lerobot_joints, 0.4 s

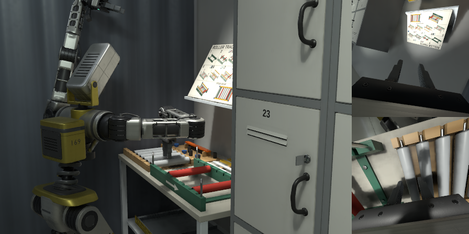R joints 87 45 -83 112 -90 95 -87, 403 -160 67, 0 0 -100, 43 90 0, 38. L joints 168 -6 129 17 111 102 163, 312 43 757, 40 -87 -28, 88 45 -13, 41. Torso joints 356. Camera -980 -1346 551, 76 62 -16, 63 -78 -1
{"right_j1.pos": 87.2, "right_j2.pos": 44.8, "right_j3.pos": -83.5, "right_j4.pos": 112.4, "right_j5.pos": -89.9, "right_j6.pos": 95.0, "right_j7.pos": -87.1, "right_grip.pos": 35, "left_j1.pos": 167.6, "left_j2.pos": -6.4, "left_j3.pos": 128.9, "left_j4.pos": 17.2, "left_j5.pos": 111.5, "left_j6.pos": 101.9, "left_j7.pos": 163.2, "left_grip.pos": 37, "t1.pos": 356.0}

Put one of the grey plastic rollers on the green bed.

{"right_j1.pos": 85.1, "right_j2.pos": 45.3, "right_j3.pos": -85.5, "right_j4.pos": 112.8, "right_j5.pos": -92.8, "right_j6.pos": 91.9, "right_j7.pos": -87.3, "right_grip.pos": 35, "left_j1.pos": 167.5, "left_j2.pos": -6.3, "left_j3.pos": 128.9, "left_j4.pos": 16.9, "left_j5.pos": 111.5, "left_j6.pos": 101.9, "left_j7.pos": 163.4, "left_grip.pos": 37, "t1.pos": 355.9}
